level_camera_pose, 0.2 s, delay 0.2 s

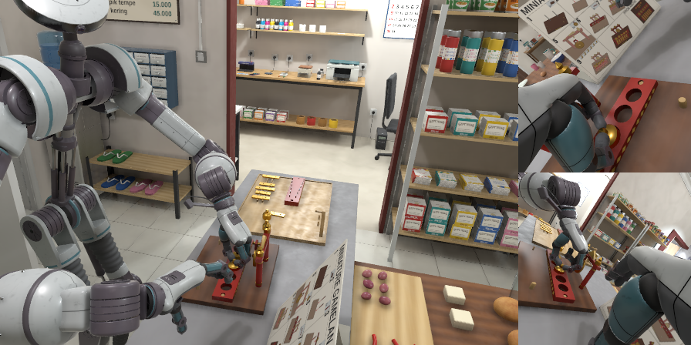R -108 627 670, 33 87 36, 58 -49 66, 119, tips 21 -14 152, 30 130 154, 6 130 154. L -45 716 924, 3 100 -4, -69 5 72, 0, tips 24 -44 133, 27 -71 135, 9 -56 79. Base. Camera 1620, 1 41 91, 100 -4 0
R473657418533587536558451566119t500500500i500500500m500500500 L489679481503600496431505572000t500500500i500500500m500500500 B500500500

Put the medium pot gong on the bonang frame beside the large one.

L489680481503600496431505572003t500503500i500497500
